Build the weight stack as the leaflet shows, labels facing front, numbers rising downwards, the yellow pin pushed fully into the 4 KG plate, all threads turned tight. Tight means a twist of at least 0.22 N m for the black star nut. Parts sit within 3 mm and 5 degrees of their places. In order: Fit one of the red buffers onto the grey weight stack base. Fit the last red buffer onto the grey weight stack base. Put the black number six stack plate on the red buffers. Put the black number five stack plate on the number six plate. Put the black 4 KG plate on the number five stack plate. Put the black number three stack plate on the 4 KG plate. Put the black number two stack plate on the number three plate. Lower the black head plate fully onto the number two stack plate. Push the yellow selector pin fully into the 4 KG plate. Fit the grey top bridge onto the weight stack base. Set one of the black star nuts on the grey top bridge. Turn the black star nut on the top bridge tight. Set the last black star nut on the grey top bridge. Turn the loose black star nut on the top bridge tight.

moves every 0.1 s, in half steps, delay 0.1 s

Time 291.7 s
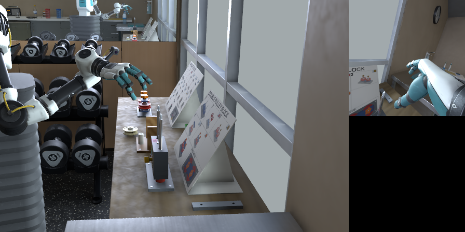C517 R475577574567572483544442432096t515488623i523606624m505595626r490540566l479539560e372600565

hold
hold
hold
B500498502
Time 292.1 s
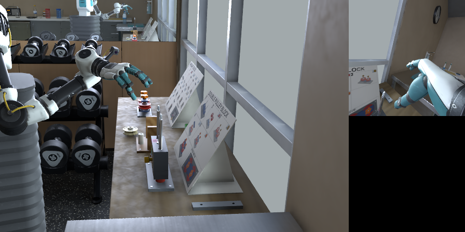C517 R475577574567572483544442432096t515488623i523606624m506606625r490540566l479539560e372600565

B500491507
B499482513
B499474520
B500466526
